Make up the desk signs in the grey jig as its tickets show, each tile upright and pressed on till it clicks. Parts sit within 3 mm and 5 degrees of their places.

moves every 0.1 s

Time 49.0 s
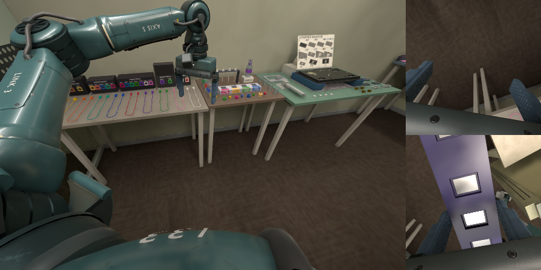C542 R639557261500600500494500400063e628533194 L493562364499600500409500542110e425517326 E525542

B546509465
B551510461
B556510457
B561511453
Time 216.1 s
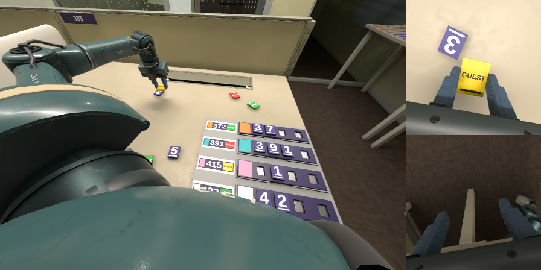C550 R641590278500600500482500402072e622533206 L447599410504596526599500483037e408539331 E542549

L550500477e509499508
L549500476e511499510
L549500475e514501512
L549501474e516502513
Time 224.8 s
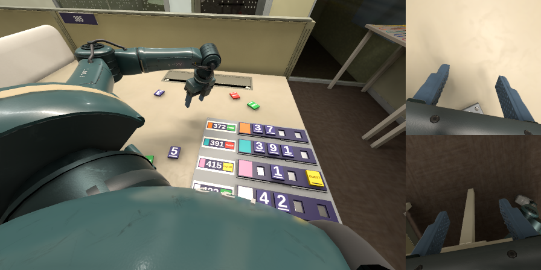C550 R641590278500600500482500402072e622533206 L486599383471594520572507569067e432542345 E542549

L458500536503489501500
L458500536503489501500
L458500536504489502500
L458500536504489502500
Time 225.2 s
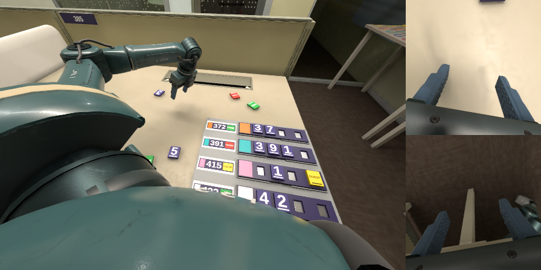C550 R641590278500600500482500402072e622533206 L467599398466592519560505580067e426542343 E542549

L458500536504489502500
L458501536504490502500
L459503535504490502500
L462507533504490502500
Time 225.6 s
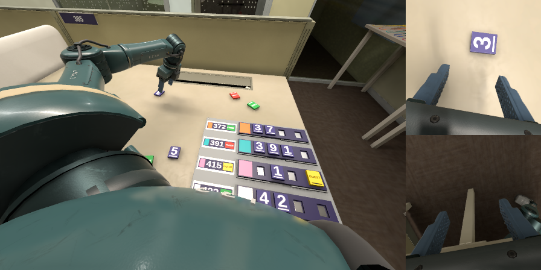C550 R641590278500600500482500402072e622533206 L448600413460590518546502589067e426542343 E542549

L467511529504492502500
L478515521503495502500
L489516511502497501500
L497510504
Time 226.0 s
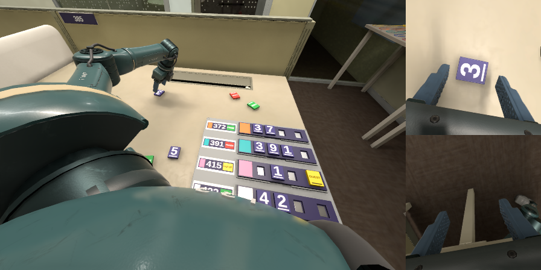C550 R641590278500600500482500402072e622533206 L440606421457588518539500592067e430545344 E542549

hold
hold
L497507502500499500500
L493513503
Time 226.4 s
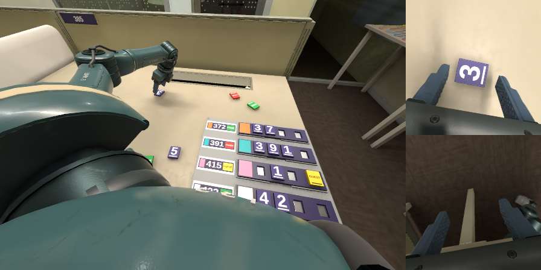C550 R641590278500600500482500402072e622533206 L439607421457588518539500592067e430545345 E542549

L494515502
L497512501e503501502
L499509501
L500505501
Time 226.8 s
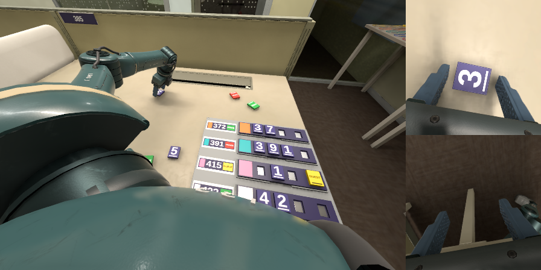C550 R641590278500600500482500402072e622533206 L437613422457588518538500592067e431546345 E542549

hold
hold
L500500500500500500460
L500500500500500500460
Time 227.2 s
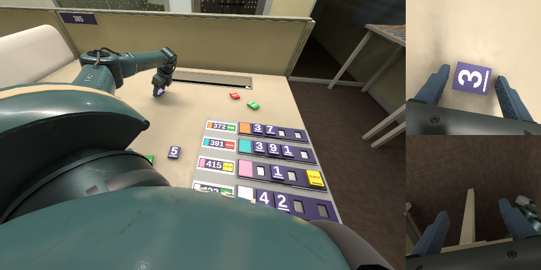C550 R641590278500600500482500402072e622533206 L437613422457588518538500592061e432546345 E542549

L500500500500500500460
L500500500500500500460
L500500500500500500460
L500500500500500500490
L500500500500500500490
L500500500500500500490
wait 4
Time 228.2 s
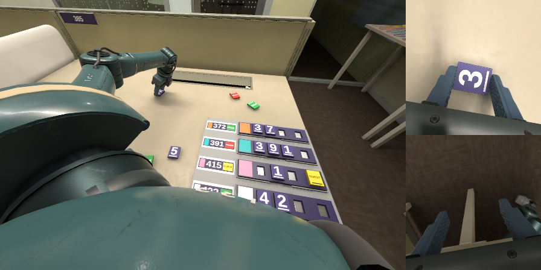C550 R641590278500600500482500402072e622533206 L437613422457588518538500592048e432546345 E542549

L500491500
L501481498
L507472490497504499500
L515469482495509499500
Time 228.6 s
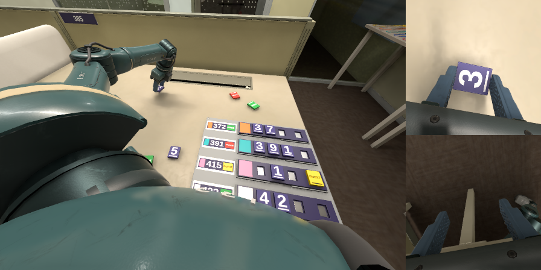C550 R641590278500600500482500402072e622533206 L439604419458589517542502591048e429544344 E542549

L522476475493513498500
L526487470491516497500
L527495468491517497500
L528499468491517497500
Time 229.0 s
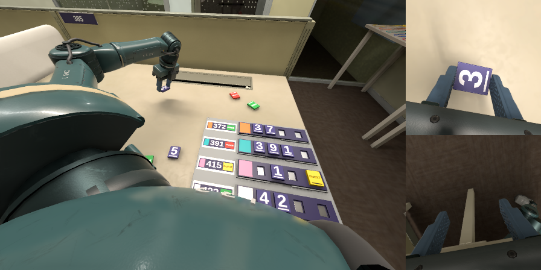C550 R641590278500600500482500402072e622533206 L451599406466593516563510577048e422541341 E542549

L528501468492517497500
L528501468492518497500
L528500468492518497500
L528500468493518497500
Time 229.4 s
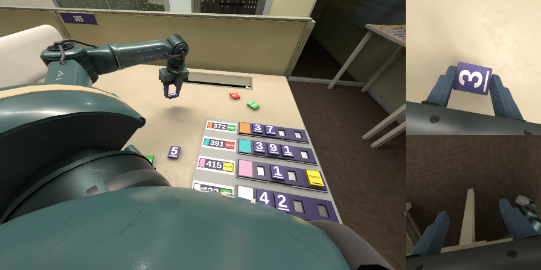C550 R641590278500600500482500402072e622533206 L463599393474596513581515556048e419541339 E542549

L528500468494518496500
L528500468494518496500
L528500468494518496500
L528500468494518496500e502497502
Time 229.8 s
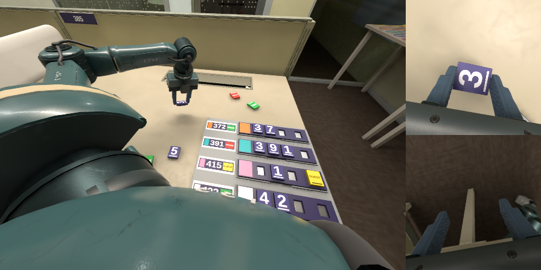C550 R641590278500600500482500402072e622533206 L475599379483598511594513531048e418541338 E542549

L528500469495518496500
R500500500 L528500469496518496500
L528501468496518496500
L528500469496518496500
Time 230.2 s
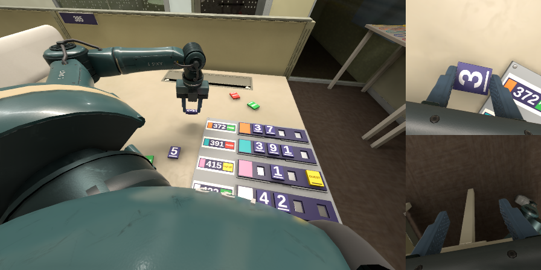C550 R641590278500600500482500402072e622533206 L486599367490599509599509507048e420541340 E542549

L527500469496518495500
L528500468497519495500
L528500468498519495500
L528500468498519495500
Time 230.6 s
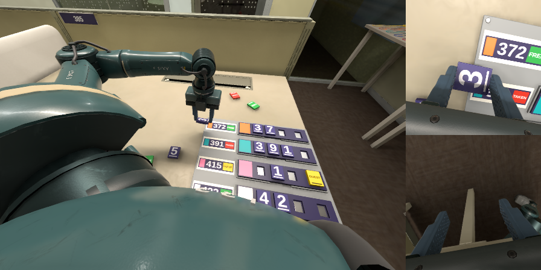C550 R641590278500600500482500402072e622533206 L500599351501600506597501475048e424542342 E542549

L527500469499518495500e515499507
L527500469499518495500
L528499469499518495500
L528500469499519495500
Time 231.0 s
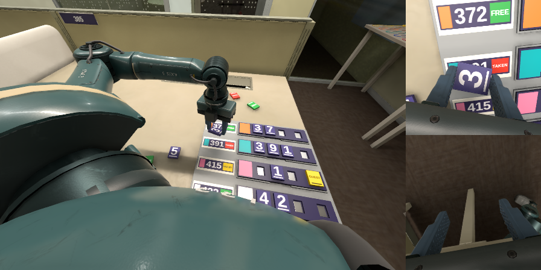C550 R641590278500600500482500402072e622533206 L511599339508600503588495452048e431542345 E542549

L528500469500519494500
L527500468501518494500
L528500468501518494500
L528500469501518494500e528502506
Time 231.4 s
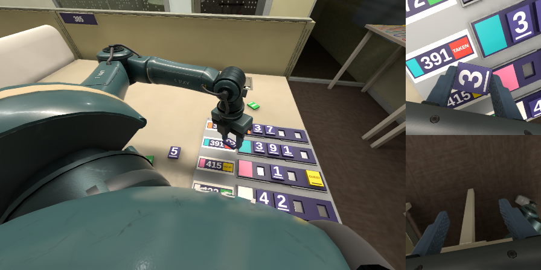C550 R641591278500600500482500402072e622533206 L523599325517599501570488430048e442545348 E542549

L528500469502518494500
L527500469503518494500
L527500469503518494500
L527500469503518494500
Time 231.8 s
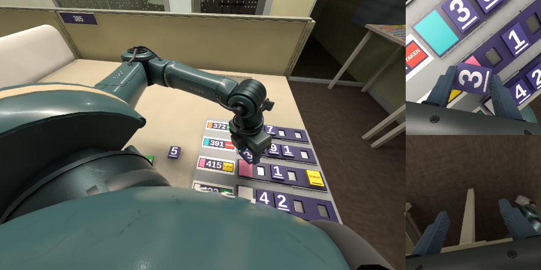C550 R641590278500600500482500402072e622533206 L537599310527596498544486411048e456546350 E542549

L528500468503518493500
L528500469503518493500
L528500469504518493500e534503496
L528500469505517493500e536501494
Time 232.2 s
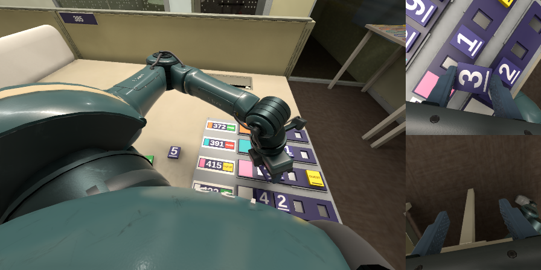C550 R641590278500600500482500402072e622533206 L548599298534594495520488403048e471549349 E542549

L528500469505517493500e536501492
L528501469505517493500
L527502471505516493500
L523505473505514494500
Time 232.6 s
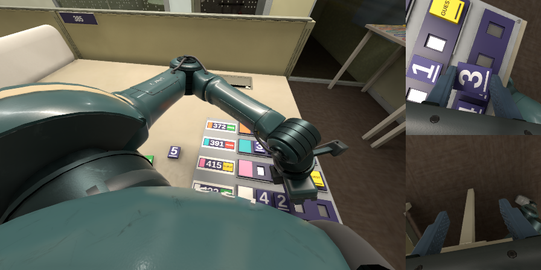C550 R641590278500600500482500402072e622533206 L561600283543590493491496400048e487550345 E542549

L517508480504510495500
L511509487503507496500
L505507495
hold
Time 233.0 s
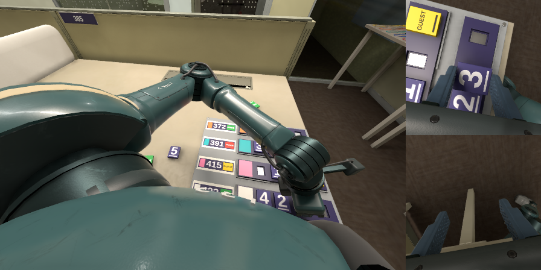C550 R641590278500600500482500402072e622533206 L565603278546588492483500402048e493552342 E542549

L500500500
hold
L501500500
L504506500
L506511500
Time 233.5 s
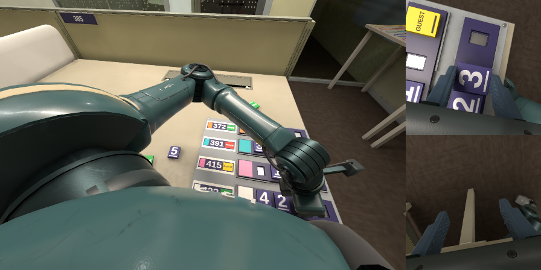C550 R641590278500600500482500402072e622533206 L566604278546588492483500401048e493553341 E542549

L505513500
L503511499
L501508500
L500505500
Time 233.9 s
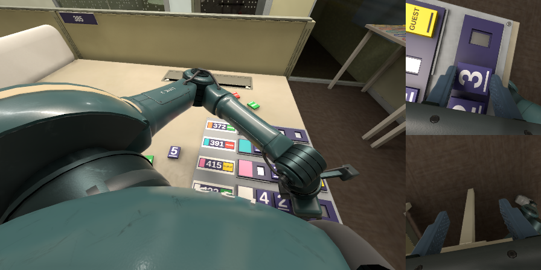C550 R641590278500600500482500402072e622533206 L567609278546588492483500401048e494556340 E542549

L500505500
L500508501500500501500
L498514501500500503500
L497521502500499505500e503504497
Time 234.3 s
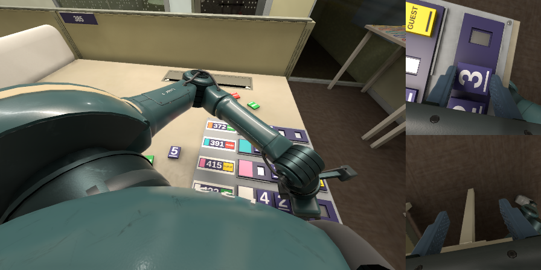C550 R641590278500600500482500402072e622533206 L568610278546588491482500402048e494556340 E542549

L497522502501499505500
L497522502
hold
hold
L499511501501499502500
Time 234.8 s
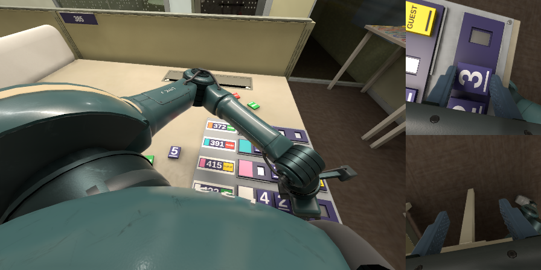C550 R642590278500600500482500402072e622533206 L568610278546589491482500402048e495556341 E542549

L500502500501500500500
L501499500501500499500
L501497500
hold
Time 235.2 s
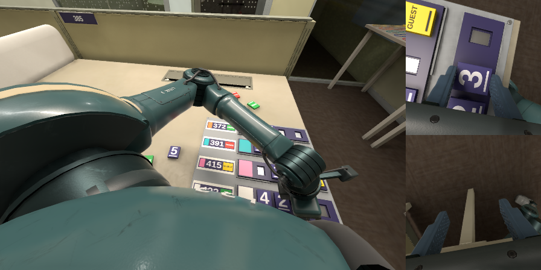C550 R641590278500600500482500402072e622533206 L568609278546588492482500402048e494555340 E542549

hold
hold
L500498500
L500497500
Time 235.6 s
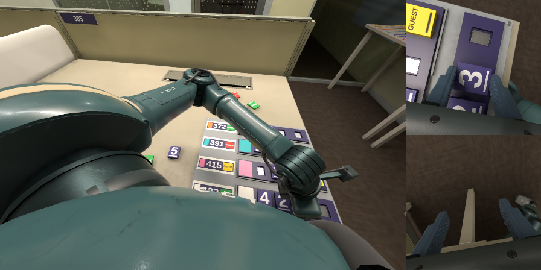C550 R641590278500600500482500402072e622533206 L568609278546588492482500402048e494555340 E542549

hold
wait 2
L500501500
L500503500500500500510
L500503500
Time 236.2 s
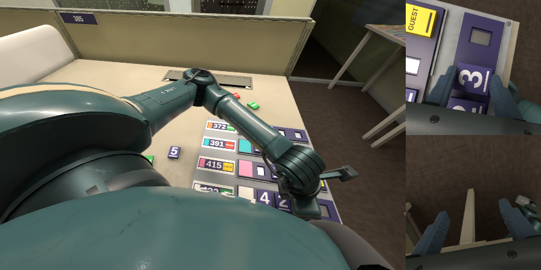C550 R641590278500600500482500402072e622533206 L568609278547588492482500402049e494556340 E542549

hold
hold
L499500500
L499494500
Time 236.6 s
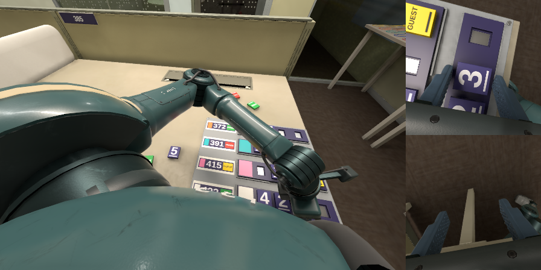C550 R641590278500600500482500402072e622533206 L568609278546588492482500402058e494556340 E542549

L500486500
L500476500
L500468500
L500465500
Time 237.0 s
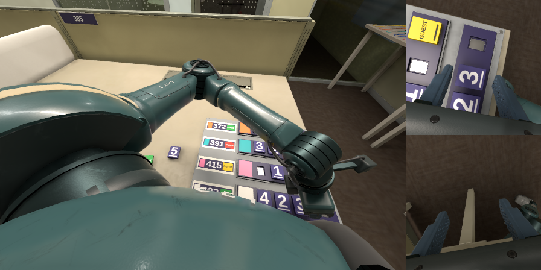C550 R641590278500600500482500402072e622533206 L568597278547588492483500402058e495550341 E542549

L500466500
L500473500e503481500
L500481500
L501490500
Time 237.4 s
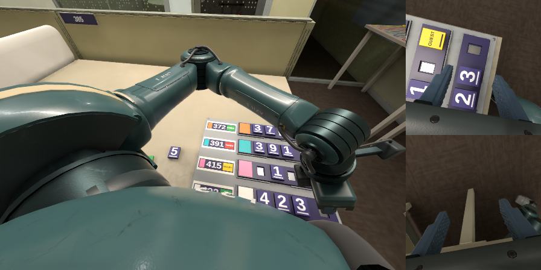C550 R641591278500600500482500402072e622533206 L568587278547588492482500402058e496543342 E542549

hold
hold
hold
B500500503
B501500510
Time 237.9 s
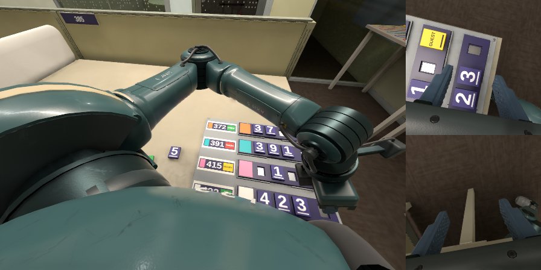C550 R641591278500600500482500402072e622533205 L568587278546588492483500402058e496543342 E542549

B501501521
B502501532
B503501543
B503501552
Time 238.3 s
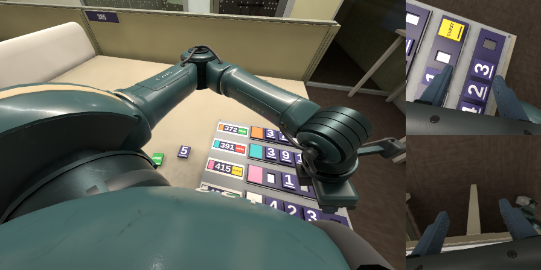C550 R641591278500600500482500402072e621533203 L568587278546588492483500402058e498543341 E542549

B503502561
L499500500 B504502567
B505502572
B505503576
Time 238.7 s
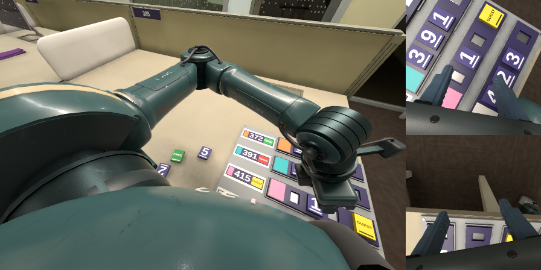C550 R641591278500600500482500402072e621533202 L568587278546588492483500402058e499543341 E542549

B504503578
B504503578
B505502577
B505502574
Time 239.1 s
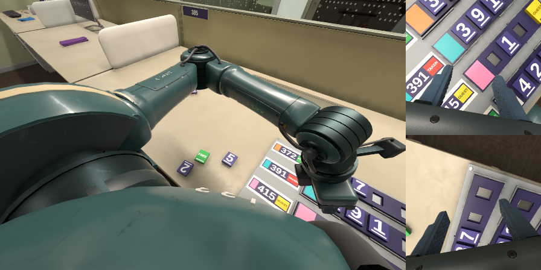C550 R641591278500600500482500402072e622533206 L568587278547588492482500402058e496543342 E542549

B504502570
B503502564
B503502556
B503501547
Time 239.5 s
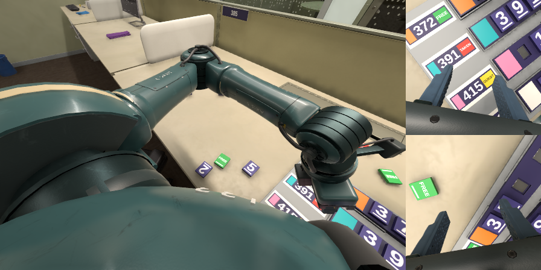C550 R641591278500600500482500402072e621533203 L568587278547588492482500402058e498543341 E542549

B503501538
B502501527
B501500516
hold
